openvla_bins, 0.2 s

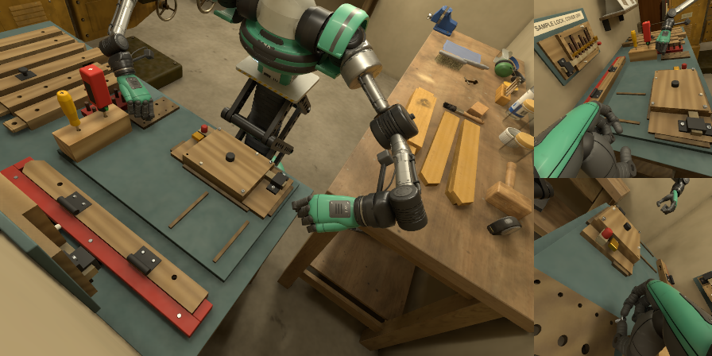R -407 -193 909, -23 74 63, 75 55 -37, 0, tips 18 34 106, 19 56 108, 6 43 69, -9 40 62, -21 39 56. L 101 79 650, -23 28 93, 97 13 21, 12, tips 18 -28 107, 18 -66 108, 7 -44 74, -10 -40 66, -21 -39 59. Base. Camera 1515, 21 -61 -77

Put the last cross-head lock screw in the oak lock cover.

137 128 117 127 130 130 0 128 128 128 128 128 128 128 128 128 128 128 128 128 128 128 128 128 128 128 128 128 32 128 128 128 128 128 128 128 128 128 128 128 128 128 128 128 128 128 128
